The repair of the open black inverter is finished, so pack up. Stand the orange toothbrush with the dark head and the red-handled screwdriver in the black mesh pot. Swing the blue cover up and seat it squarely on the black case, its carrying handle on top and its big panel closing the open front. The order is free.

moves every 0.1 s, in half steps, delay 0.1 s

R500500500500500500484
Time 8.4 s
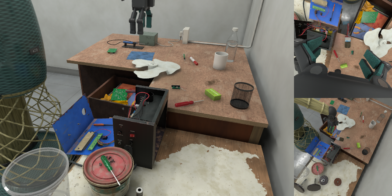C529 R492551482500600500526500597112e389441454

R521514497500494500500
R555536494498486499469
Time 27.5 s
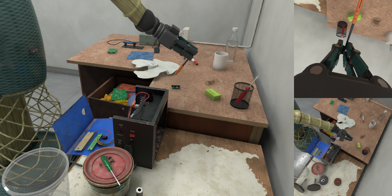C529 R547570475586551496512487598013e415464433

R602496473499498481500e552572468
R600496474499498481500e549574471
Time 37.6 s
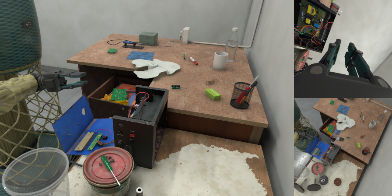C529 R429594455597482482485403520024e394561355

R404530479517502492500e405572477
R418542481514502493500e413562484
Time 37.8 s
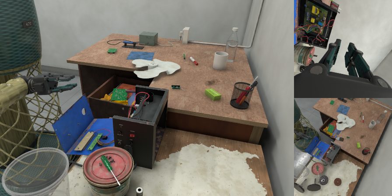C529 R419597452596481480483402513024e384569352

R434558483510502494500e420556490
R453574484505500495500e407554490
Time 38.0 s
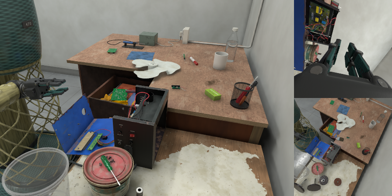C529 R410603450596480478481402508024e375576350

R467588485505500497500e391558490
R477598486e387558497
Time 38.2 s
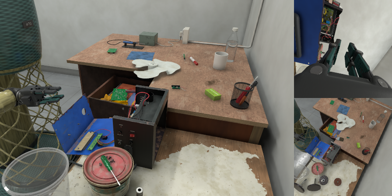C529 R406611448595479478480402506024e365582349

R483602487e396552504
R489606493e406552513
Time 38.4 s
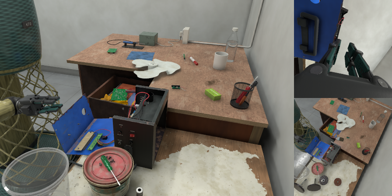C529 R404622447595478477479402505024e353588349

R493604496e418552520
R497576497e452534517
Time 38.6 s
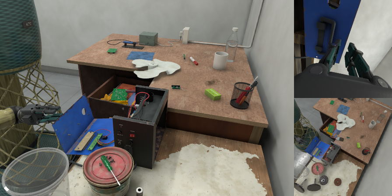C529 R403634446595478477479402505024e343594350

R498546499e483516510
R501520502
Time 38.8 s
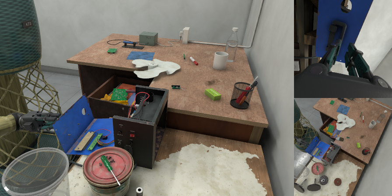C529 R403641446595478477479402505024e337599352

hold
R500500500
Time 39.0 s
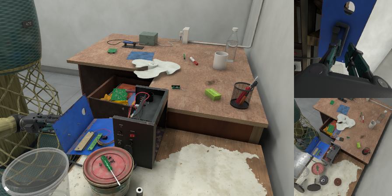C529 R403642446595478477479402505024e337599353

hold
hold
R526494494
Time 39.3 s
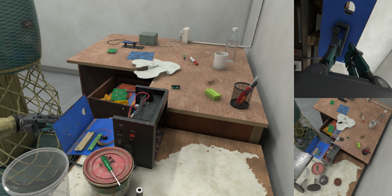C529 R403642446595479477480402505024e337599353

R551490488
R551490488
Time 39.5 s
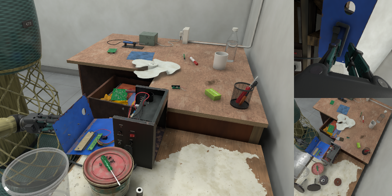C529 R405642445595479477480402505024e338599352

R535494493
R526494494
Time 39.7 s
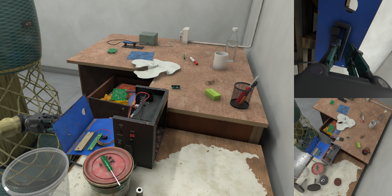C529 R411641444595479477479402505024e340597352

R522494495e503496497
R515496498
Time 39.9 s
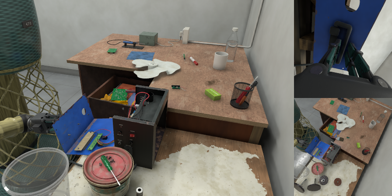C529 R414640443595479477479402505024e342596352

R506498500
R502500501500500500497
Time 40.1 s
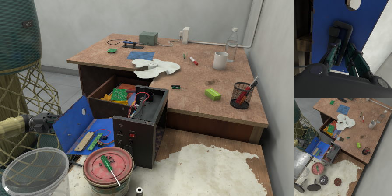C529 R416640443595479477480402505024e342596351

R502500501500500500490
R502500501499500502478
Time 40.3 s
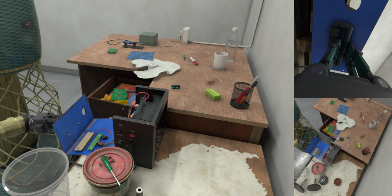C529 R416640443595479477479402505022e342596351

hold
hold
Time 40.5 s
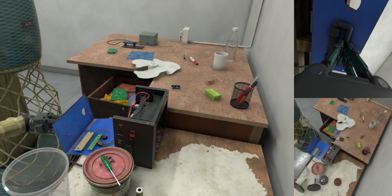C529 R416640443595479477480402505011e342596351

hold
hold
R509476498499500502500
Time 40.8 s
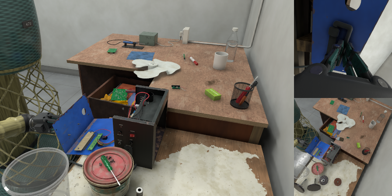C529 R416640443595479477480402505011e342596351

R516452496501500504500
R526432494502500509500
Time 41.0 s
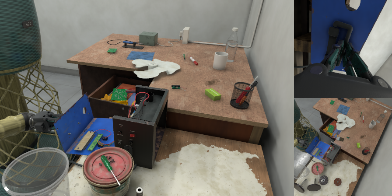C529 R417635442596481477482402505011e342593349

R536422495503500511500e502460476
R547420496505502512500e507464479
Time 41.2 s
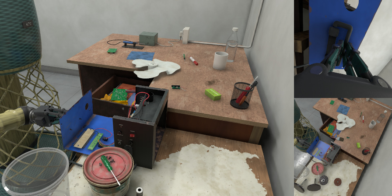C529 R420629442596485477486401504011e342591348

R553424495503502511500e517466484
R560430493503502511500e524464486
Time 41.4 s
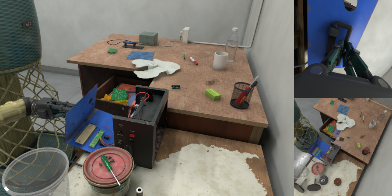C529 R425620441597491476491400502011e343587346

R565434490503502513500e528464489
R567438489504502516500
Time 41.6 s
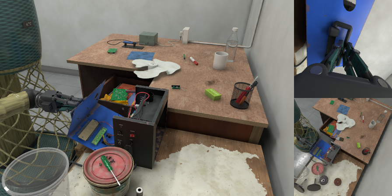C529 R432613441597496475496400501011e346583344

R568442487504502516500
R570446485504502516500
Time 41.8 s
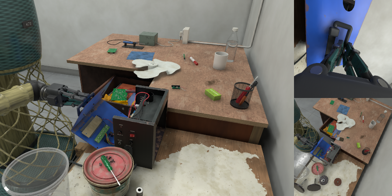C529 R439607439597503474503400499011e349579343

R573450482504500517500
R576452478505500520500e528454489
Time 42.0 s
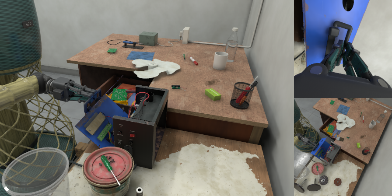C529 R447601438596510474509400497011e353574341

R576458478505500520500e527458491
R572466479506500518500e528462495
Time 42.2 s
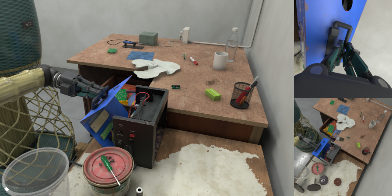C529 R456597435595518474518402495011e356569340

R565474480504500516500
R560482483505500514500
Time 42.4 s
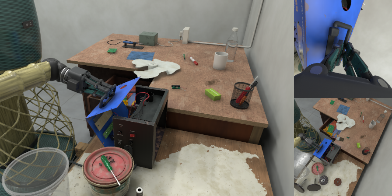C529 R464594433593525475524403493011e360565339

R558488484505500514500
R558494484506500516500
